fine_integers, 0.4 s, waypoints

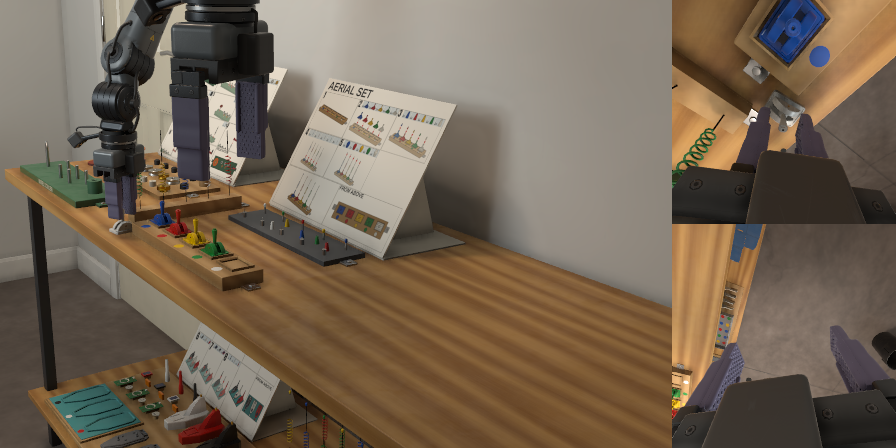R 522 -226 1100, 0 0 -100, 0 -100 0, 94. L -61 370 822, 0 0 -100, -2 -100 0, 30. Base. Camera 928 -904 1268, -38 88 -29, 92 40 2
52244,-22608,109963,31415,0,1,9400,-6132,36984,82176,31394,-302,-24,2982,0,0,0

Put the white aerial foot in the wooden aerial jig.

52237,-22606,109964,31415,3,1,9400,-6097,36915,82197,31402,-198,-35,0,-1,-1,-1
